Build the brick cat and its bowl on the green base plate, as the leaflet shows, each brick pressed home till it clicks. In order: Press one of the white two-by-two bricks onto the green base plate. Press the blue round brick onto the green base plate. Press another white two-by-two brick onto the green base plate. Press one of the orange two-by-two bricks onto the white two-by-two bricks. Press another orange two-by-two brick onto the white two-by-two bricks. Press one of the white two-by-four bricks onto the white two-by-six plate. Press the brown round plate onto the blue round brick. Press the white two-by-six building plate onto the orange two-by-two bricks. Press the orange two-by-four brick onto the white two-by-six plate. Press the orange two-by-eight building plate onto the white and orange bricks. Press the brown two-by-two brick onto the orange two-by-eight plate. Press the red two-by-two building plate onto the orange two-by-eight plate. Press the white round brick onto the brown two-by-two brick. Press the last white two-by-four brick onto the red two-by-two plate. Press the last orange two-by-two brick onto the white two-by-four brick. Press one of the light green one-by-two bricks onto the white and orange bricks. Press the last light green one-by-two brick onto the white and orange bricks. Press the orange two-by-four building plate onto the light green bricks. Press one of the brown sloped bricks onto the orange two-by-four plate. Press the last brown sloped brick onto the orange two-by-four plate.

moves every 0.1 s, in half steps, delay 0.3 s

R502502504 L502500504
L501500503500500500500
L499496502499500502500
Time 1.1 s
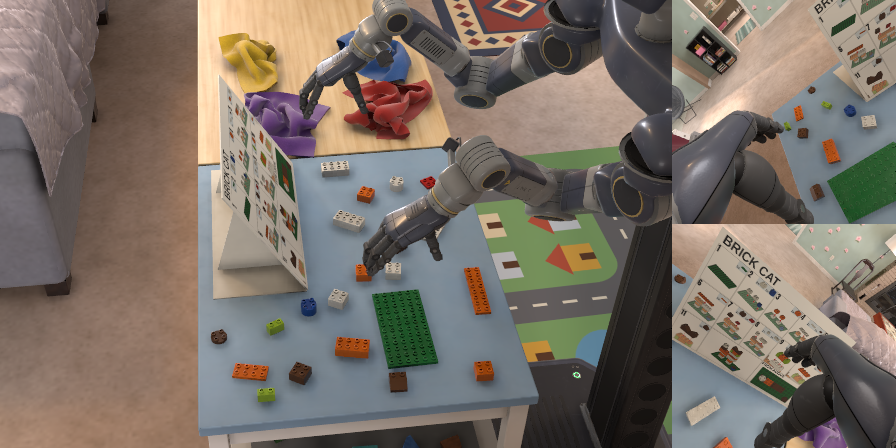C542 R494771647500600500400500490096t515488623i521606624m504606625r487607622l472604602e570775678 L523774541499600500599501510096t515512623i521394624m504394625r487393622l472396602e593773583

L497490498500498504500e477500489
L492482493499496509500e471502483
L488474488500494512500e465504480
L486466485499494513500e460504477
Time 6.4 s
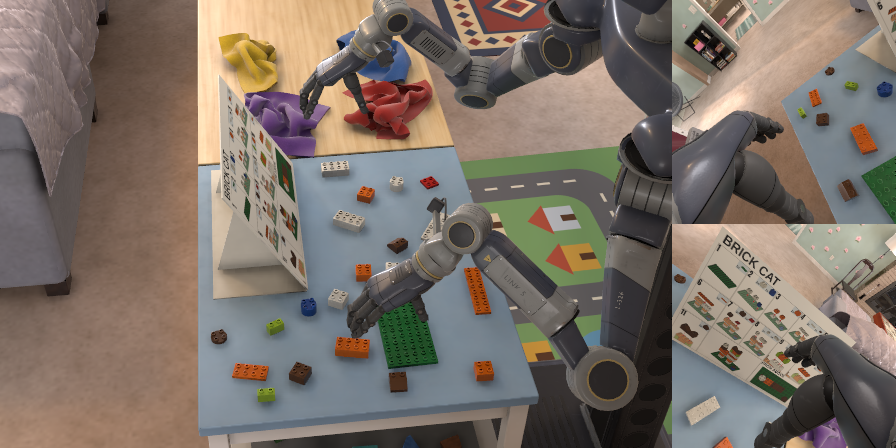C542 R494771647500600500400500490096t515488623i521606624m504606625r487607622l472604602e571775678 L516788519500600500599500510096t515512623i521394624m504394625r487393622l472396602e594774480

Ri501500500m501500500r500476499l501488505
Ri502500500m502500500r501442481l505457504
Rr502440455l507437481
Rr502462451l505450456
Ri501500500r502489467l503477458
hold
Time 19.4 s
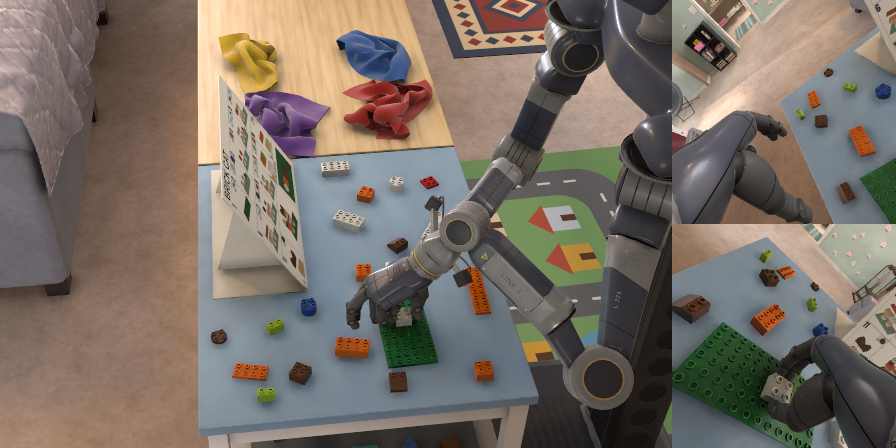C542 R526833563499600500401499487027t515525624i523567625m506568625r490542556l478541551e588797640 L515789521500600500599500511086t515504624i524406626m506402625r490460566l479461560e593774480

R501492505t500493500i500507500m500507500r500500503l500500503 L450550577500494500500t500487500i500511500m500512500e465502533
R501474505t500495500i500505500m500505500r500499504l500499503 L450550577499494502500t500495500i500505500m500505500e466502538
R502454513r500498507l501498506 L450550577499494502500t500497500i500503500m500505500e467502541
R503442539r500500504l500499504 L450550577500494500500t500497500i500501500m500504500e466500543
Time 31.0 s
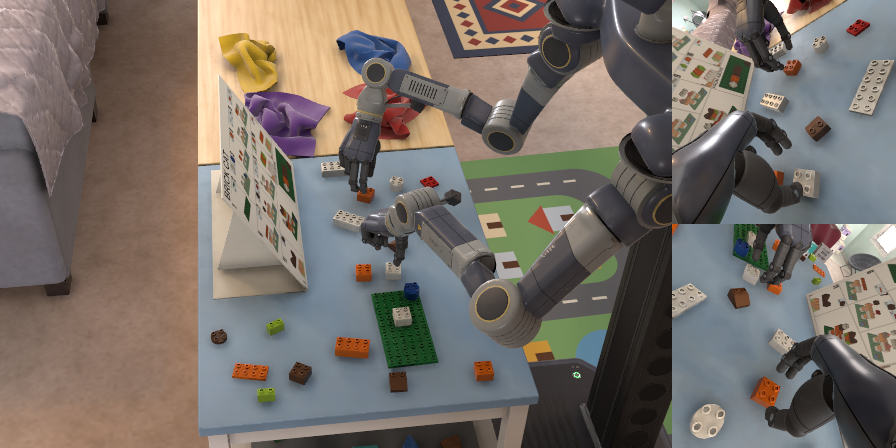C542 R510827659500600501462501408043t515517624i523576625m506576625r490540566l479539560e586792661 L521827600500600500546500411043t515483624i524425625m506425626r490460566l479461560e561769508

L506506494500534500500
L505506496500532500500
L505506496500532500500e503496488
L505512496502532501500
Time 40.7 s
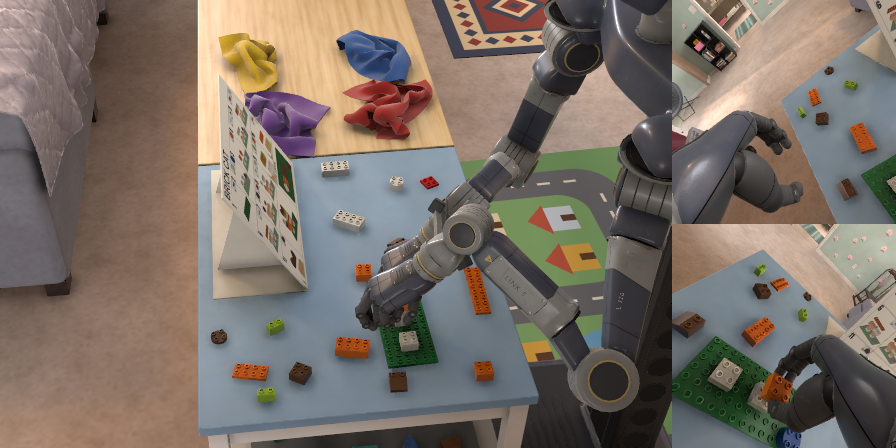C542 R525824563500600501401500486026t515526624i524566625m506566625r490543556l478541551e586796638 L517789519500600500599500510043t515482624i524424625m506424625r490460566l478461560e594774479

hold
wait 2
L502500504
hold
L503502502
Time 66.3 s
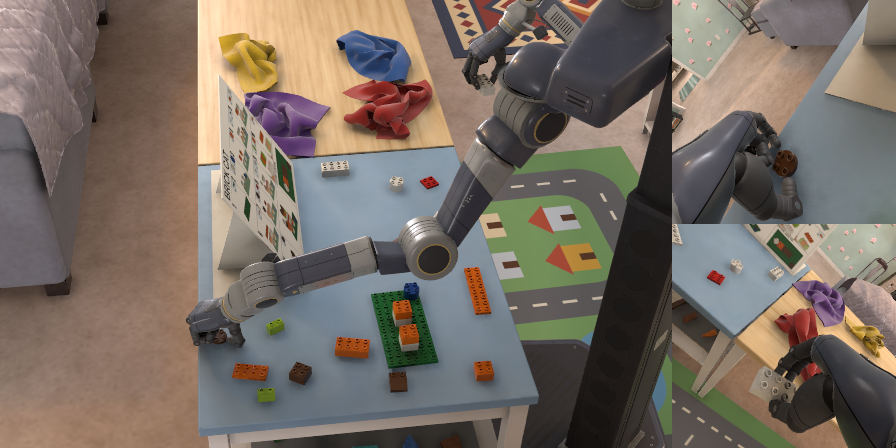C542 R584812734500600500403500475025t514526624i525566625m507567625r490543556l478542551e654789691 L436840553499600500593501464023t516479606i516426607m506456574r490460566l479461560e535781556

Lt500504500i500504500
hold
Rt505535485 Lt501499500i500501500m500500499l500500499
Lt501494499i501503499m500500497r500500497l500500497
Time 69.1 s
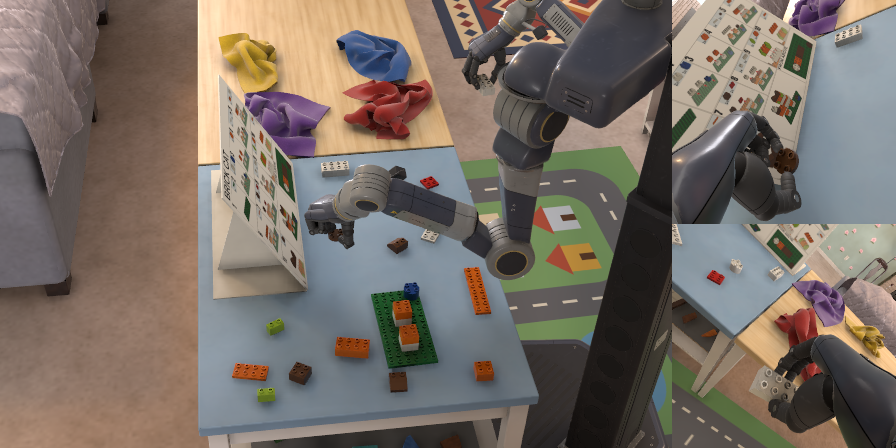C542 R584812734500600500403500475025t514526624i525566625m507567625r490543556l478542551e654789692 L494811599499600500567500426016t517475607i517433608m506455564r490458557l478459552e575799574

L527502601500506500500
L525502600500504500500
L525504600500504500500
L524502597502506501500
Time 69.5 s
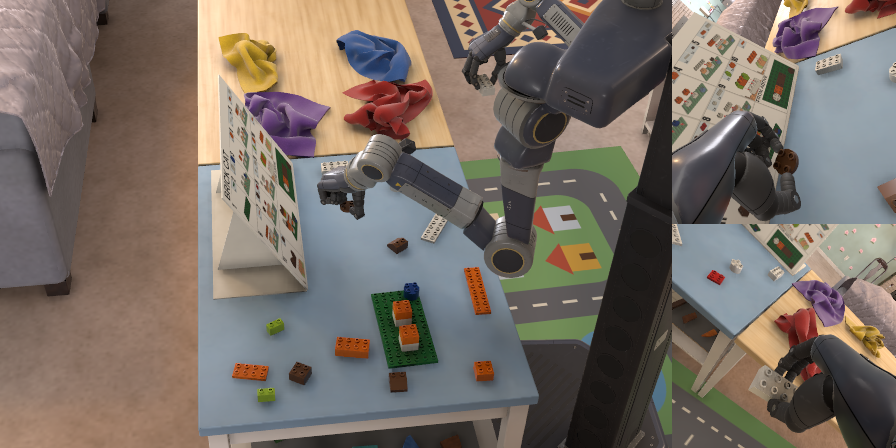C542 R584812734500600500403500475025t516526624i524567625m506566625r490543556l478542551e654789691 L500811621500600500564500423016t516475607i517433608m506456567r490458559l479460554e576799574

L522502589t500499499m500500501r500500501l500500501
L517502570501504498500
L512502547r499500500
L505502526e491498495
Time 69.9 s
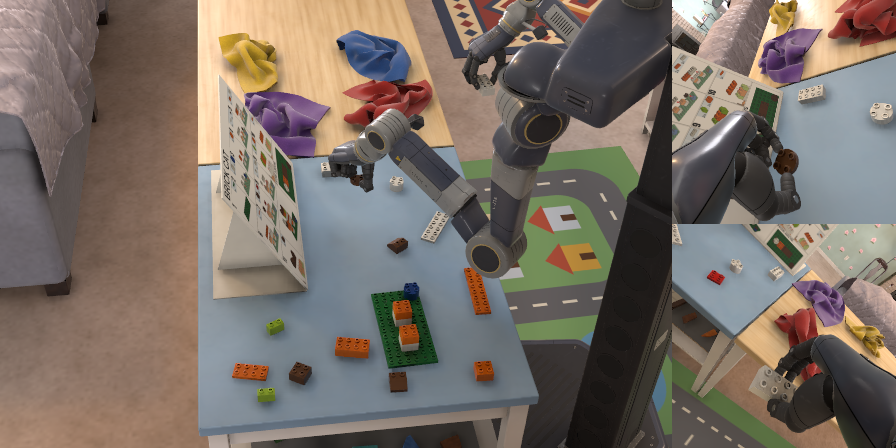C542 R584812734500600500403500475025t516526624i524567625m506566625r490543556l478542551e654789691 L505812640499600500561500421016t516475607i517433608m506456567r490458559l479460554e569798573

L503502511502500501500e501500494
Rt503535485
Lr501500500
hold
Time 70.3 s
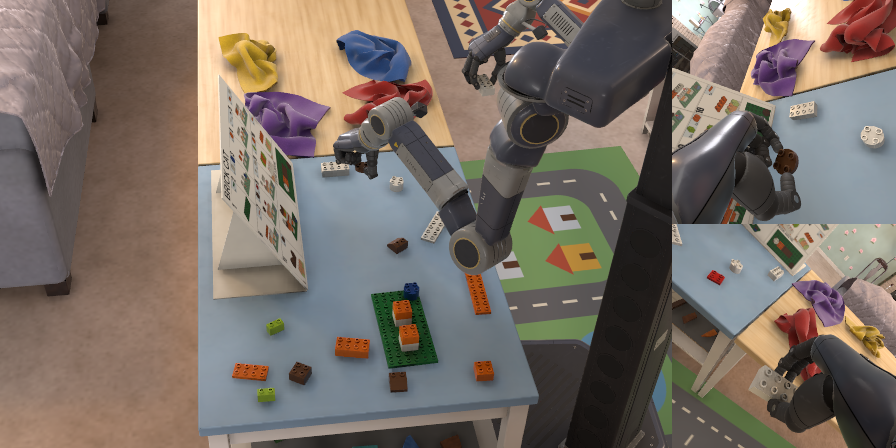C542 R584812734500600500403500475025t516526624i524567625m506566625r490543556l478542551e654789691 L507812648500600500560500420015t516475607i517433608m506456568r489458560l478460555e562797573

hold
L498504503
L495504504
hold
hold
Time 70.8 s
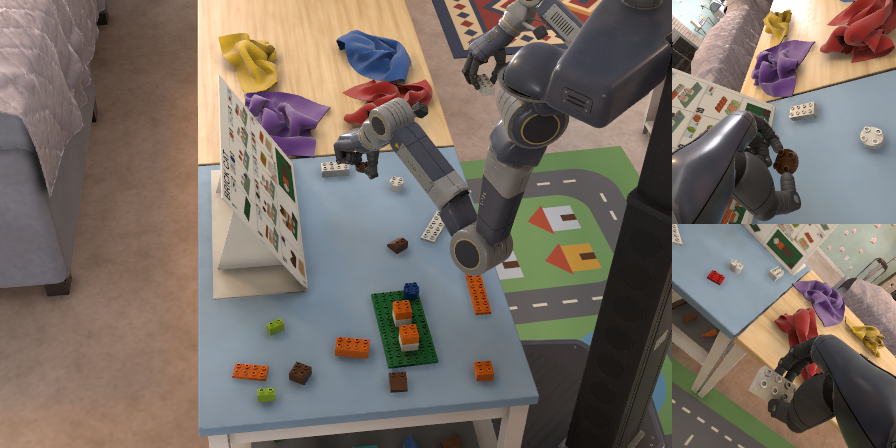C542 R584812734500600500403500475025t515526624i524566625m506567625r490543556l478542551e654789691 L507812648500600500560500420015t516475607i517433608m506456568r490458560l478460555e562797573

hold
B497501504
B489503516
B478504532
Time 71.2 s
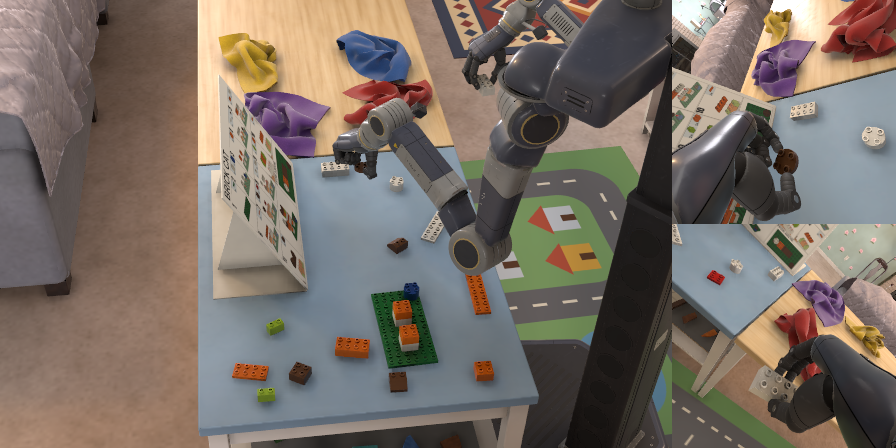C542 R584812734500600500403500475025t515526624i524566625m506567625r490543556l478542551e654789691 L507812648500600501560500420015t516475607i517433608m506456568r490458560l478460555e562797573

B467506546
L504500498 B459507557
B455508565
B453508568
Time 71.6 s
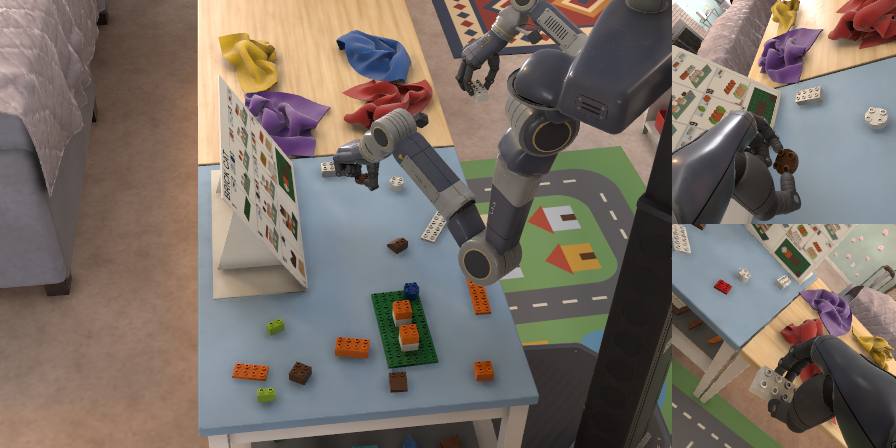C542 R579812726500600499405500468025t515526624i524566625m506567625r490543556l478542551e652789689 L507812635500600500566500424015t516475607i517433608m506456568r490458560l478460555e566797566

B454508567
B457507562
B463506553
B471505542
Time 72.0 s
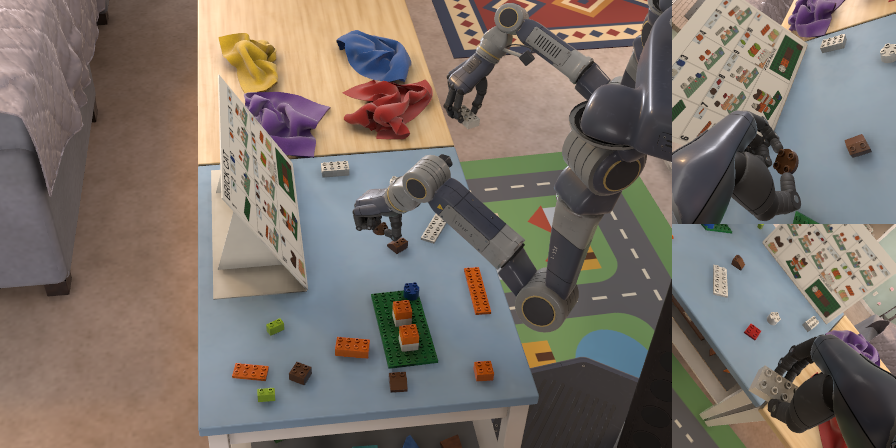C542 R569812697500600500413500450025t515526624i524566625m506567625r490543556l478542551e647789676 L517812593500600501579501439015t516475607i517433608m506456568r490458560l478460555e587797539

B481503528
B492501511
L499500509497500501500
hold
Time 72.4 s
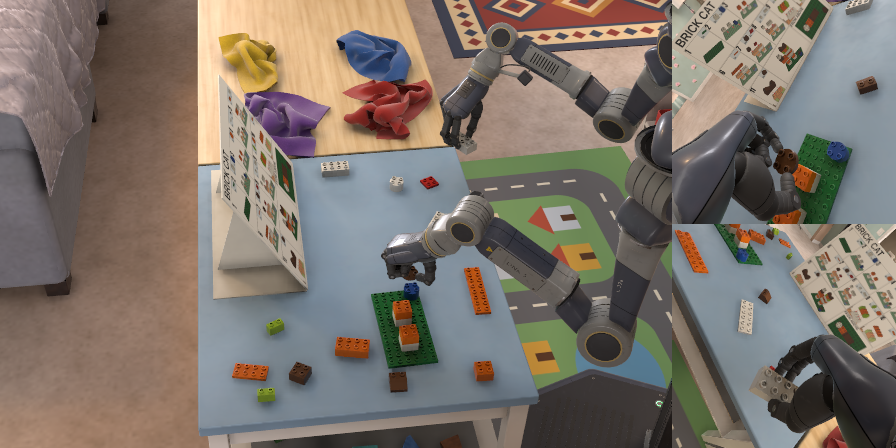C542 R564812674500600500422500437025t515526624i524566625m506567625r490543556l478542551e645789665 L529812564500600501588501452015t516475607i517433608m506456568r490458560l478460555e608797520

hold
hold
hold
hold
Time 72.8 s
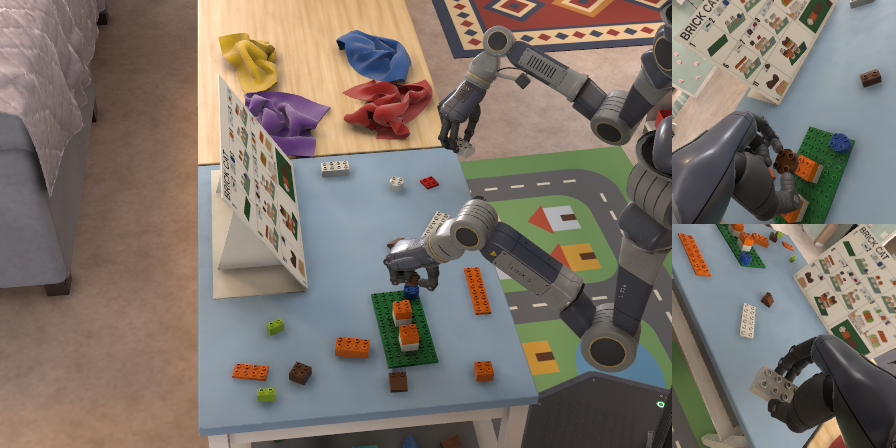C542 R564812674500600500423500437025t515526624i524566625m506567625r490543556l478542551e646789663 L530812563499600500588501453016t516475607i517433608m506456568r490458560l478460555e611797518

hold
hold
hold
L499490513500502500500
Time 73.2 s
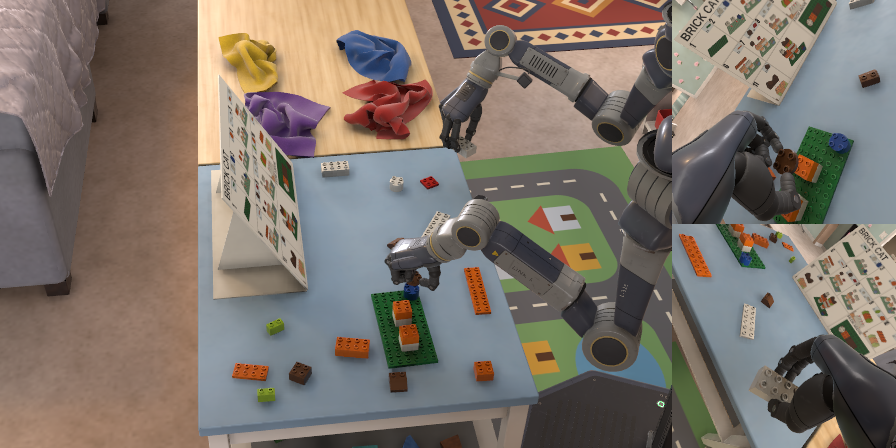C542 R564812673500600500423500437025t515526624i524566625m506567625r490543556l478542551e646789663 L530812563499600500588501453016t516475607i517433608m506456568r490458560l478460555e612797518

L501488526500506500500
L502524548500512500500
L500564563499516497500
L501582561499516497500i501504498
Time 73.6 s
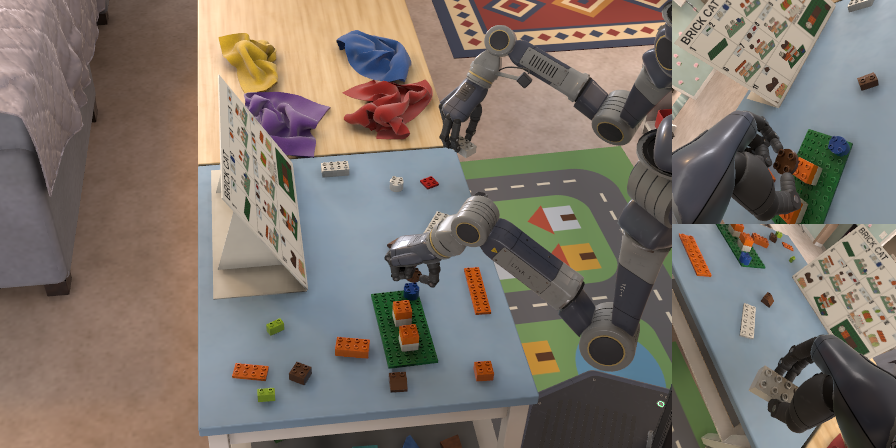C542 R564812674500600500423500437025t515526624i524566625m506567625r490543556l478542551e646789663 L530810564499600500588501452016t516475607i517433608m506456568r490458560l478460555e610797518

L502580552500512500500m500500499
L501564533502506501500t500498499i501505498r500500499l500500499
L501544514502504501500m500499498r500499498l500499498
L499524506m500499498
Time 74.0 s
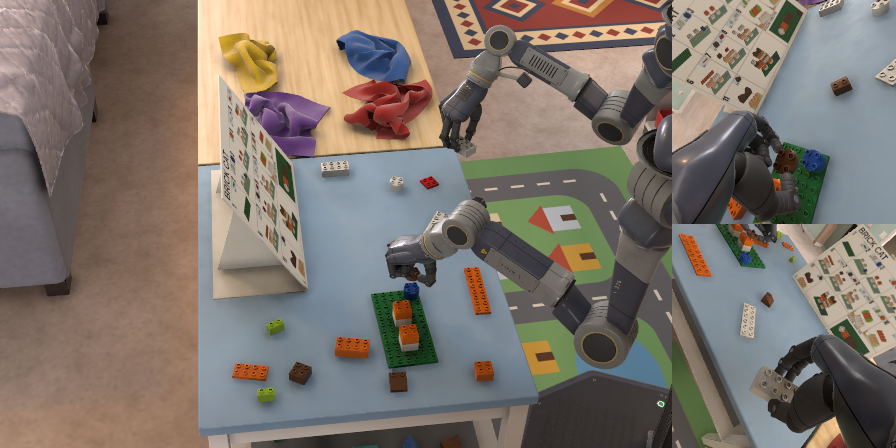C542 R564812674500600500423500437025t515526624i524566625m506567625r490543556l478542551e646789664 L530825577500600499581499442015t516475607i517433607m506456568r490458560l478460555e610797519

Lt500500499i500503499
Lm500500501r500500501l501500501
Lr500501501l501501501
L501504503t500499500m500501502
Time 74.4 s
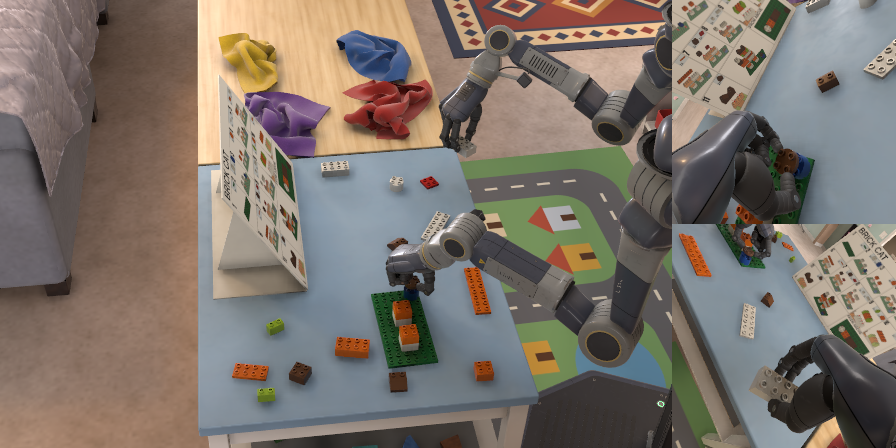C542 R564812674500600500423500437025t515526624i524566625m506567625r490543556l478542551e646789663 L531831579500600500580500440016t517475607i518433607m506455565r490458558l478459553e612797520

L499510502
L498516503500498500500
L498516503
L498512503
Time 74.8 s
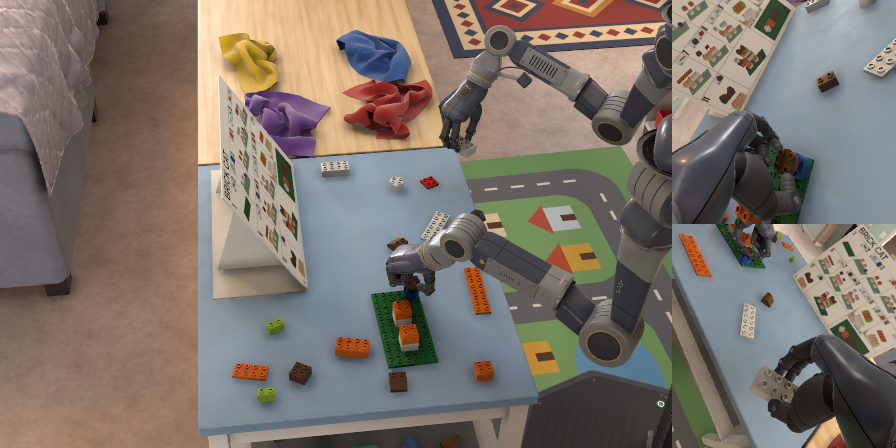C542 R564812674500600500423500437025t515526624i524566625m506567625r490543556l478542551e646789663 L531831579500600500580500440016t517476607i517433607m506456567r490458559l479460554e612798520

L498508503
hold
Lr499500501l500500501
L498506503498500499500t500498499r499500500
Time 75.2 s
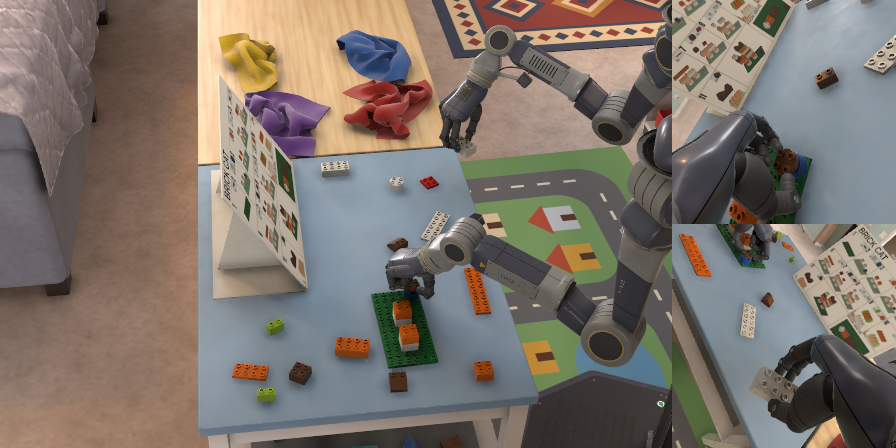C542 R564812674500600500423500437025t515526624i524566625m506567625r490543556l478542551e646789663 L530833579500600501581500441016t517476607i517433607m506456567r490458559l479460554e613798521

Lt500497499i501504499m500499499l500499500
L498504503t500498499i501503499r500500499
Lt500499500i500501500m500500499l500500499
L498502503t500501500i500499500m500501501r501500500l500501500
L498500503t499503500i499498500r500500501
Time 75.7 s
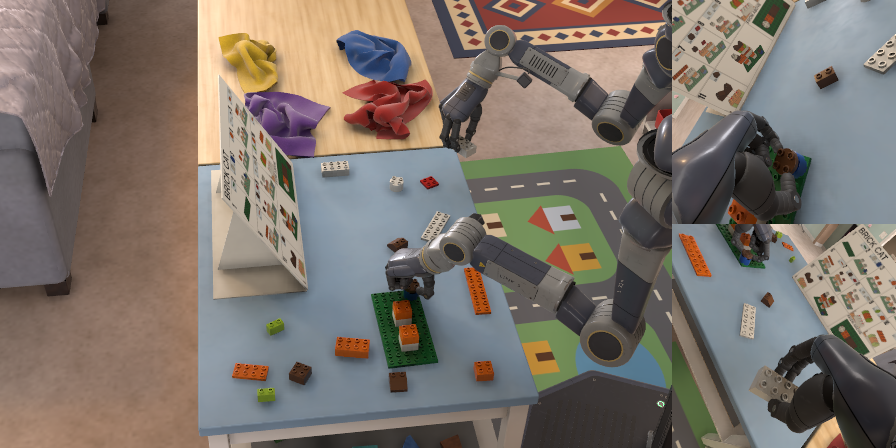C542 R564812674500600500423500437025t515526624i524566625m506567625r490543556l478542551e646789663 L530834579500600500581500441016t517475607i518433607m506456567r490458559l478459554e612798521

L498496503t499504500i499497500
L499484502t499504501
L501474503t500501500i500497500m500500502r500500501l501500502
L500482504m500500504r500501503
Lm500500505r500502503l500500502
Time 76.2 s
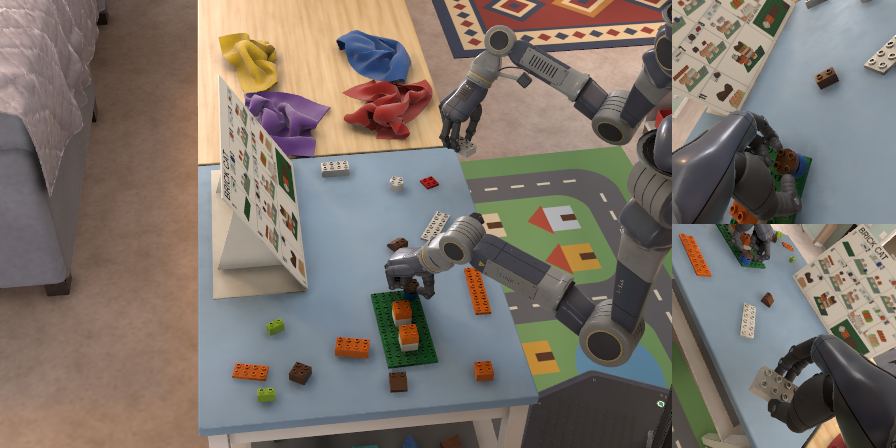C542 R564812674500600500423500437025t515526624i524566625m506567625r490543556l478542551e646789663 L530833579500600500581500441019t516478607i517431607m506457567r490459560l478460554e612798520

Lm500500504r500502503l500500502
Lm500500503r500500502
Lt501495500i500504501r500499503l501501503
Lt501488500i501511501
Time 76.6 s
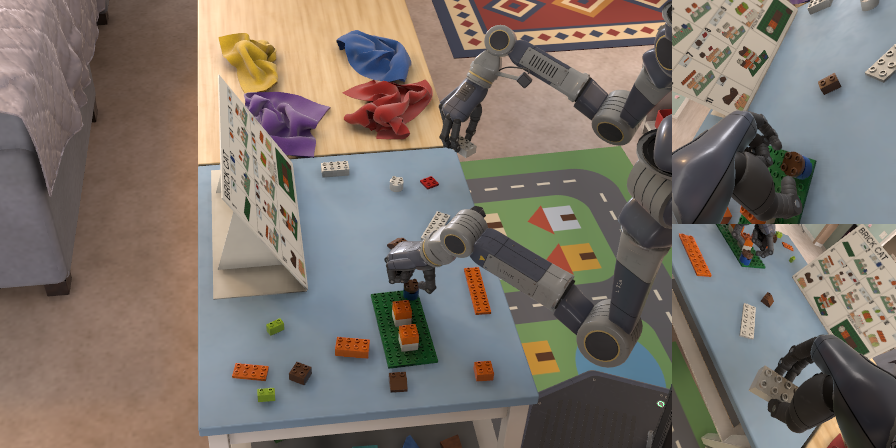C542 R564812674500600500423500437025t515526624i524566625m506567625r490543556l478542551e646789663 L531829579500600500581500441022t516479607i517428607m506457571r490460562l479460556e611797520

Li501512500
Lt501492500i501508500
Lt501496499i501505499
Lt500497500i500503500
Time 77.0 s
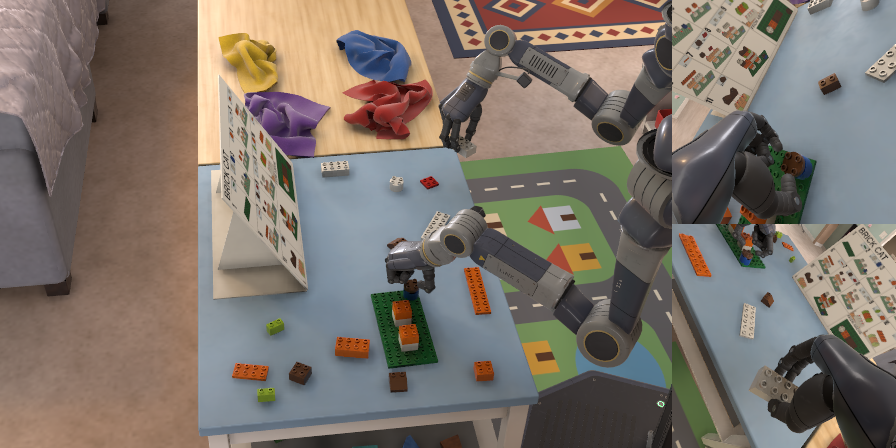C542 R564812674500600500423500437025t515526624i524566625m506567625r490543556l478542551e646789663 L531829579500600500581500441015t517474607i517432608m506457574r490460566l479461559e611797520

Lt499506499i500503499
Lt500502498i501505498m500500498r500500497l500499498
Lt500499500i500501500m500500501r500501500l500500501
Lt500497500i500501500m500499500r500500499l500500501
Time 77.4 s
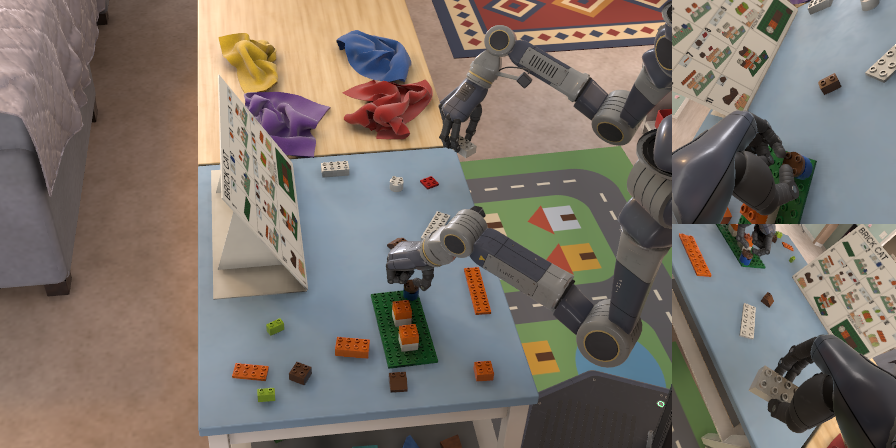C542 R564812674500600500423500437025t515526624i524566625m506567625r490543556l478542551e646789663 L530829579500600500581500441001t518465607i518441608m506457574r490460566l479461559e611797520

Lt500499501i499498501m500500501r500500501
Li500501500
L498504503t500498499i500503499m500500499r500500499l500500498
L500514504t500499500i500501500m500500501r500500501l501500500
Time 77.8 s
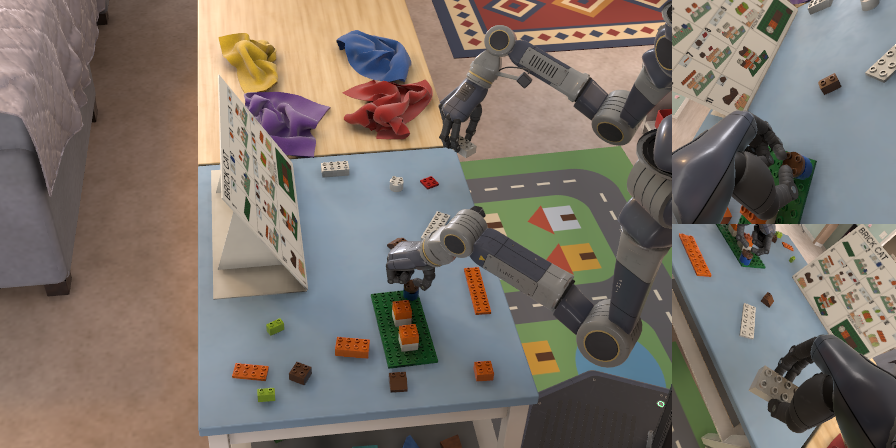C542 R564812674500600500423500437025t515526624i524566625m506567625r490543556l478542551e646789663 L531829579500600500581500441001t517466606i518443608m506457574r490460565l479461560e611797520

L502524504t500498500i500498500
L502528504500500500500m500500501r500500501l500500501
L502528504
L501532503t500501501
L500534504t501499500i500500501m500500499r500500499l500500499
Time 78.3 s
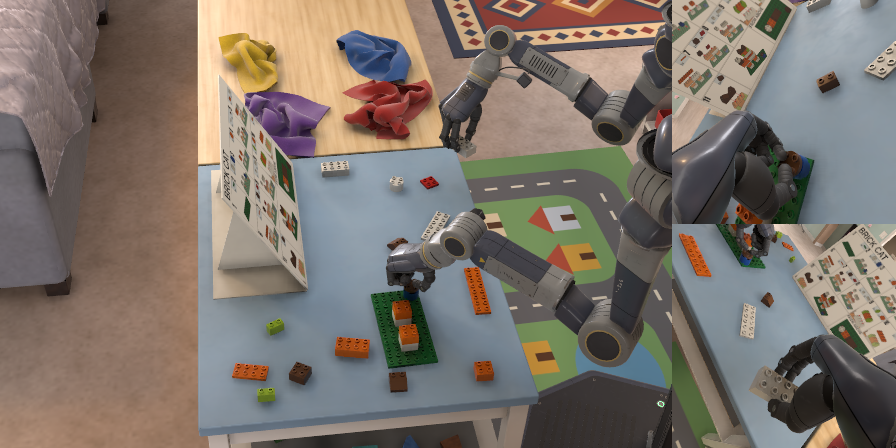C542 R564812674500600500423500437025t515526624i524566625m506567625r490543556l478542551e646789663 L531831579500600500581500441000t517465606i519444607m506457574r490460566l479461559e612798520

Lt501497500i500502501m500500497r500500497l501500497
L502530504t501496500i500502501
L505518503m500500497r500500497
L506504501m500500497r500500497l501500497
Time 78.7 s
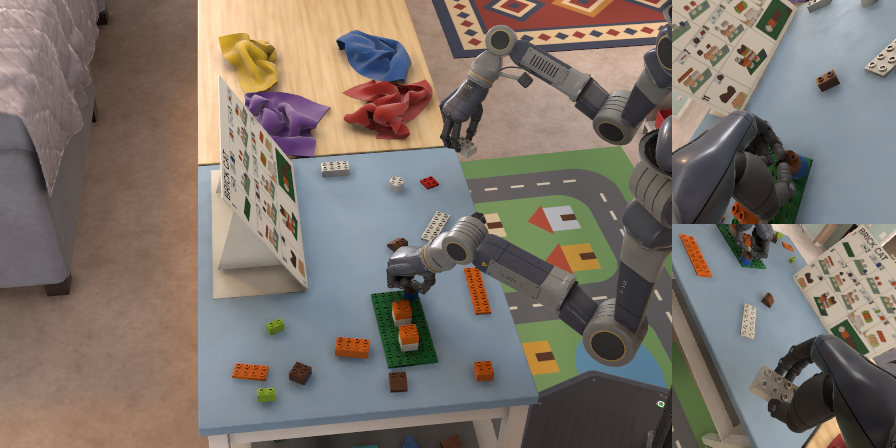C542 R565812673500600500423500437025t515526624i524566625m506567625r490543556l478542551e646789663 L530832579498600501581502441000t518464604i519444604m506457574r490460566l478461560e613798521

R499502502 L505490503t500500501m500500497e500498493
L502476504i500501502m500500497r500500497e494498490
L499466502t499504503i499496503m500499504r500500505l499499504
L499468502m500498504r500499505
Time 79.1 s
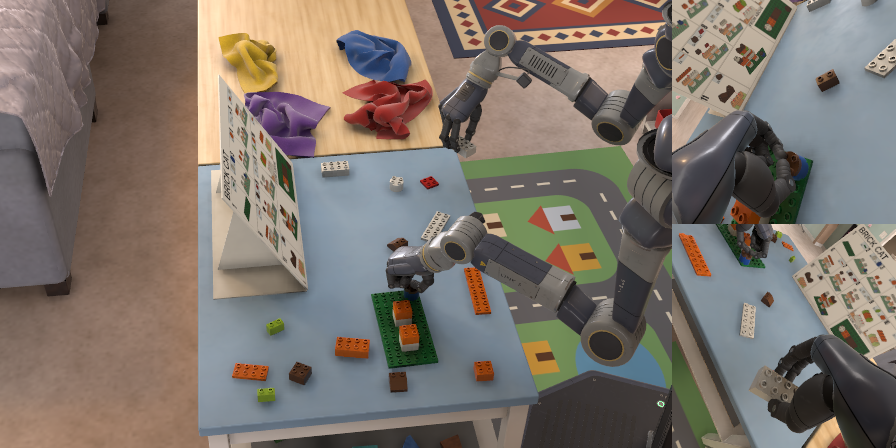C542 R564812674500600500423500437025t515526624i524566625m506567625r490543556l478542551e646789664 L531832579500600501581500441000t518460604i519446605m506457570r490460562l479461556e612798520

L498482503m500499504
Lm500500502r500500502l500500501
Ll501501501
hold
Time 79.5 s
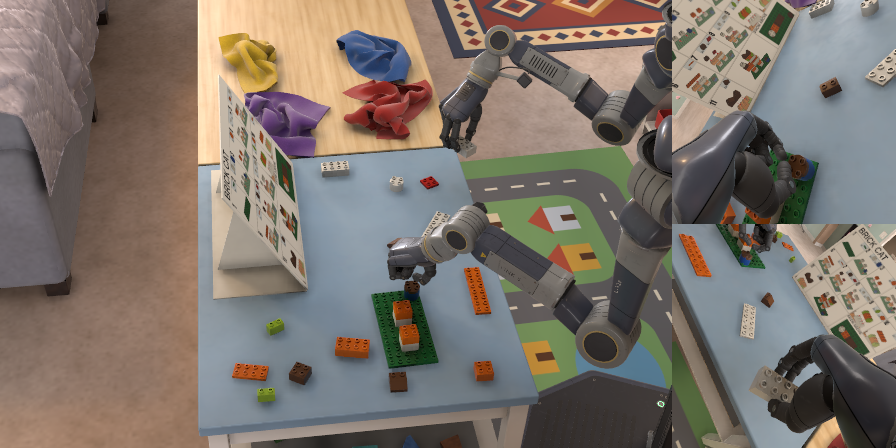C542 R564812673500600500423500437025t515526624i524566625m506567625r490543556l478542551e646789663 L531826579500600500581500441000t518463606i519443608m507456572r490460564l478460558e610797519

L500500504t500504500i499496500m500501501
L501484510t500511501i499488500
L504470521500498500500t499516501i498483500
L514476552500496500500t498513501
L523490583500492500500t499509501
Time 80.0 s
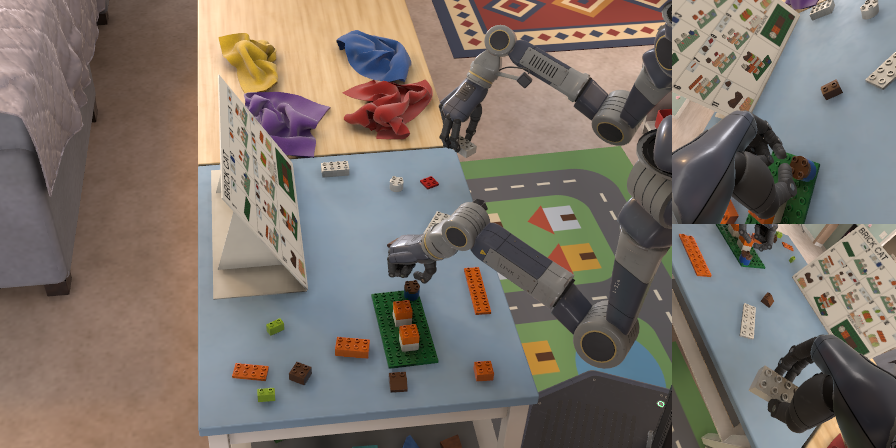C542 R564812673500600500423500437025t515526624i524566625m506567625r490543556l478542551e646789663 L531825579500600500581500441001t517465607i518441608m507456574r490460566l479461560e609797519

L528502595498490499500t500504499
L529510598498492499500
L529516598500492500500e458486529
L530516596500490500500e459484534
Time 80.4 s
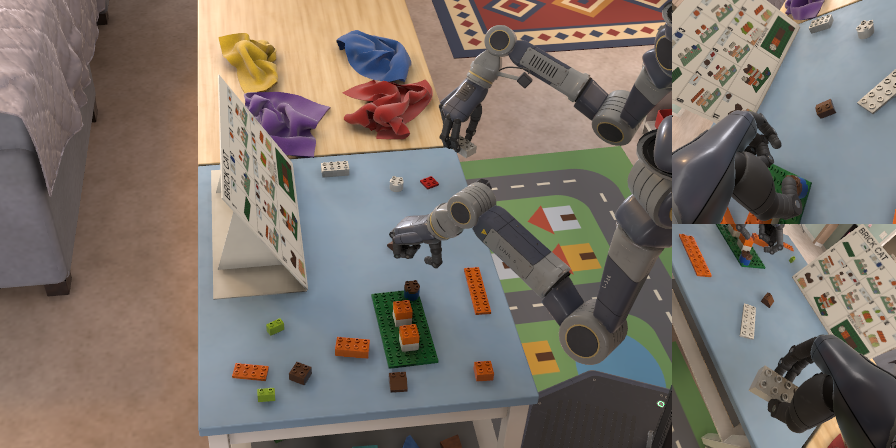C542 R564812673500600500423500437025t515526624i524566625m506567625r490543556l478542551e646789663 L534819590500600501583500444025t516480608i516425608m507457574r491460566l479461560e602796520

L530516596500490500500e465484544
L530520596502492501500e471482550
L526528587503492499500
L520532572501492498500
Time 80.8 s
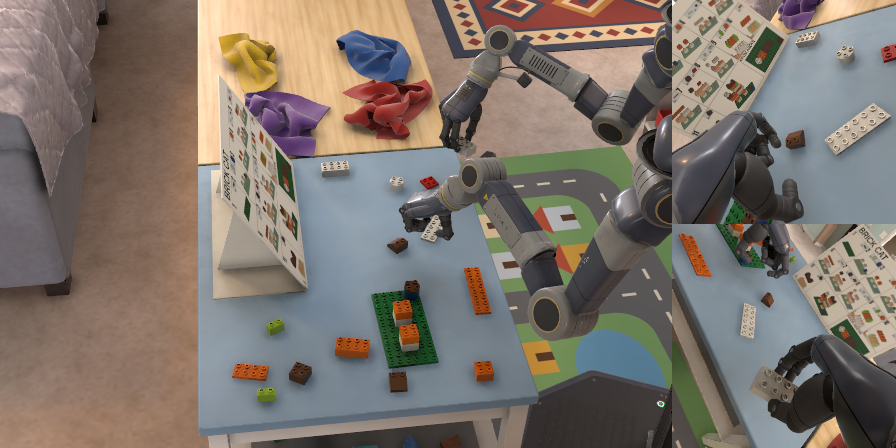C542 R564812673500600500423500437025t515526624i524566625m506567625r490543556l478542551e646789663 L542822613500600499587500450027t517482607i516424608m507457574r491460566l479461560e588790533

L513534545
L505532519
L500522507
hold
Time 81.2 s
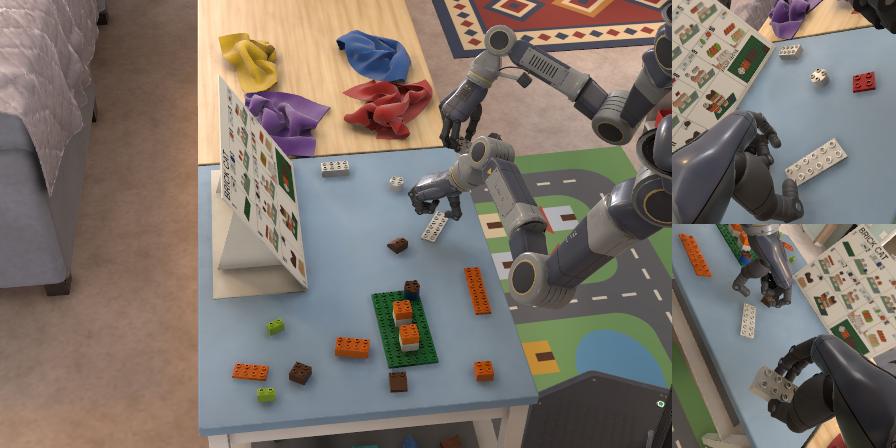C542 R564812674500600500423500437025t515526624i524566625m506567625r490543556l478542551e646789663 L547827631501600500590499456027t517482607i516424608m507457574r491460566l479461560e584786544

hold
hold
L498526503
L499546502
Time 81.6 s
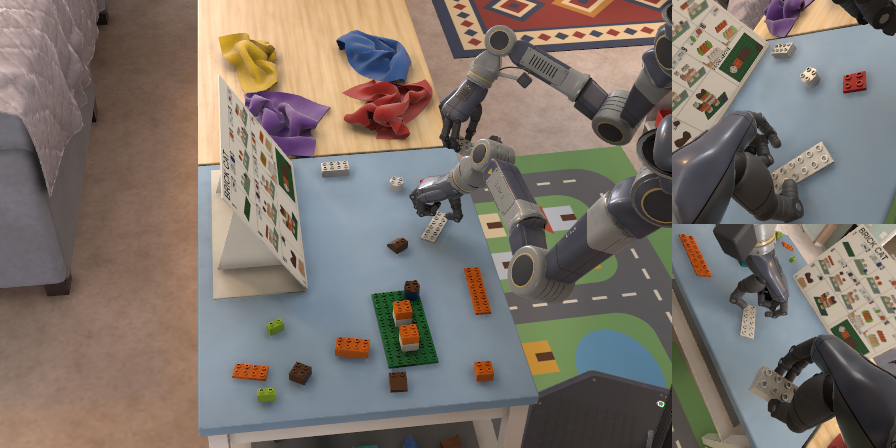C542 R564812673500600500423500437025t515526624i524566625m506567625r490543556l478542551e646789663 L548831631500600500590500456027t517482607i516424608m507457574r491460566l479461560e585787544

L499548502499500502500
L501538503
L501526503
L498516503
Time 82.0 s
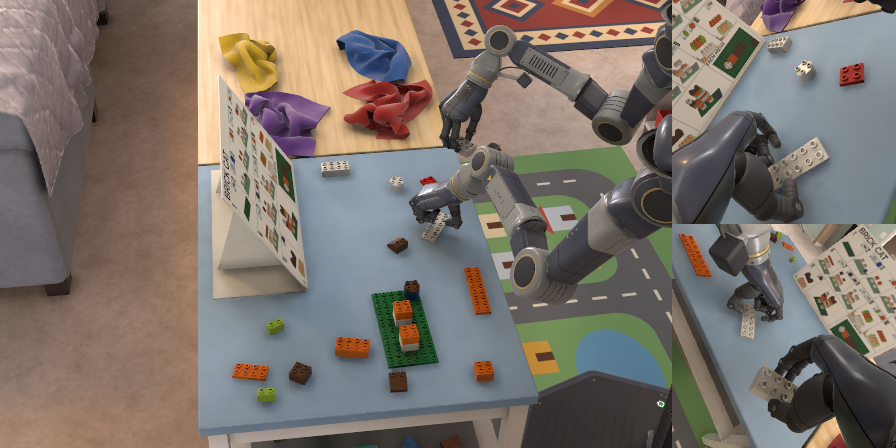C542 R564812673500600500423500437025t515526624i524566625m506567625r490543556l478542551e646789663 L548836631500600500590500456027t517482607i516424608m507457574r490460566l479461560e586787544

hold
Li500499500
hold
hold
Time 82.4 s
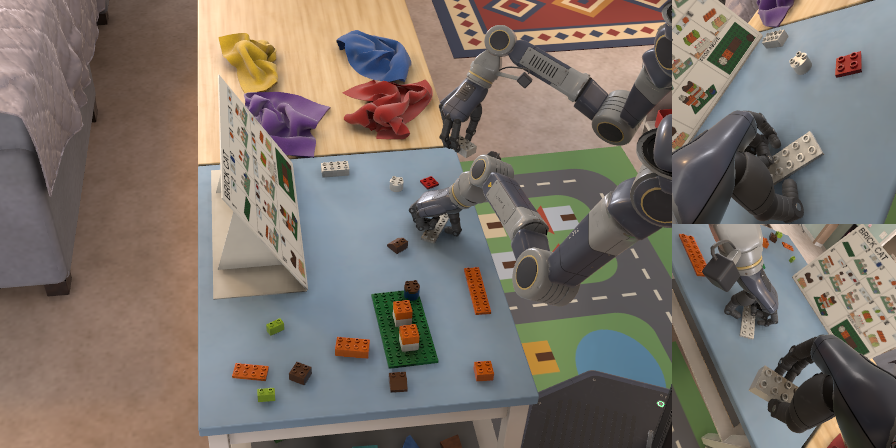C542 R564812673500600500423500437025t515526624i524566625m506567625r490543556l478542551e646789663 L548840631500600500590500456026t516482607i516425607m507457574r491460566l479461560e587788544

Lt500495500i500505501
L499506502500500500500
hold
L501508503t500498500i500505500
Li500505500
Lt500502500i501505500
Lt500504500i500502500
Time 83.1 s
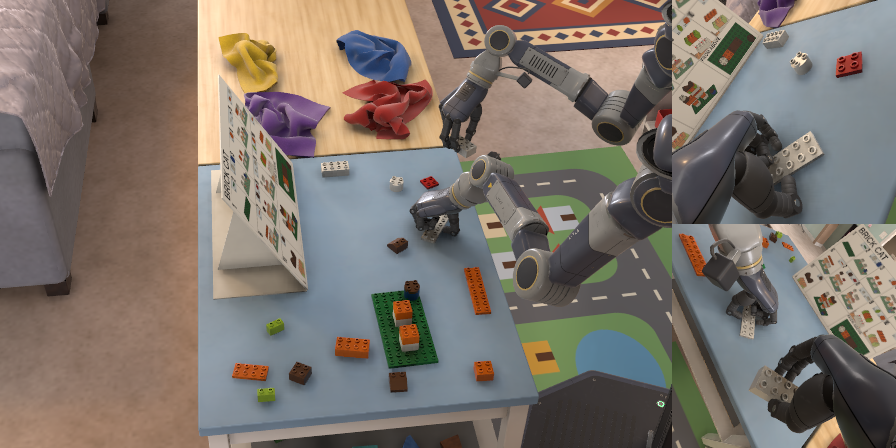C542 R564812674500600500423500437025t515526624i524566625m506567625r490543556l478542551e646789663 L548840631499600500590501456020t517478607i517429608m507457574r490460566l479461560e587788544

Lt500497499i500503499m500500499r500500499l500500499
Lt501492498i501506497m500500497r500500497l500500497
Lt501488497i501509496
L498494503m500500497r500500497l501500497
